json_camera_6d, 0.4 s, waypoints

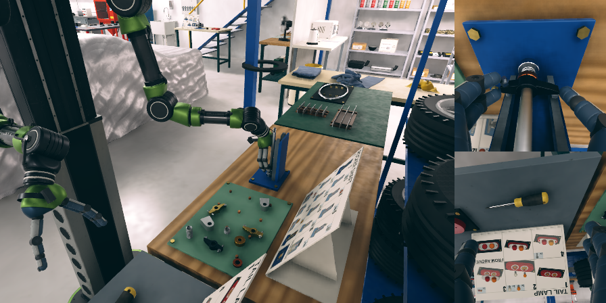R -358 206 649, 49 86 16, 50 -43 75, 126, tips 0 -75 146, 12 74 147, -12 74 147. L 188 54 1194, 25 92 31, 59 -39 71, 72, tips 0 45 145, 12 -44 146, -12 -44 147. Base. Camera 1581, 1 -87 -49
{"right": {"position": [-0.358, 0.206, 0.649], "rotation": [-0.711, 0.291, 0.640, 0.503, -0.425, 0.752], "gripper": 0.126, "thumb": [0.000, -0.075, 0.146], "index": [0.012, 0.074, 0.147], "middle": [-0.012, 0.074, 0.147]}, "left": {"position": [0.188, 0.054, 1.194], "rotation": [-0.772, -0.005, 0.635, 0.586, -0.391, 0.710], "gripper": 0.072, "thumb": [0.000, 0.045, 0.145], "index": [0.012, -0.044, 0.146], "middle": [-0.012, -0.044, 0.147]}, "base": [0.000, 0.000, 0.000]}

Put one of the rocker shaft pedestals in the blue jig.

{"right": {"position": [-0.358, 0.206, 0.649], "rotation": [-0.711, 0.291, 0.641, 0.503, -0.426, 0.752], "gripper": 0.126, "thumb": [0.000, -0.075, 0.146], "index": [0.012, 0.074, 0.147], "middle": [-0.012, 0.074, 0.147]}, "left": {"position": [0.174, 0.036, 1.194], "rotation": [-0.778, -0.001, 0.629, 0.578, -0.394, 0.714], "gripper": 0.075, "thumb": [0.000, 0.045, 0.145], "index": [0.012, -0.043, 0.146], "middle": [-0.012, -0.044, 0.147]}, "base": [0.000, 0.000, 0.000]}
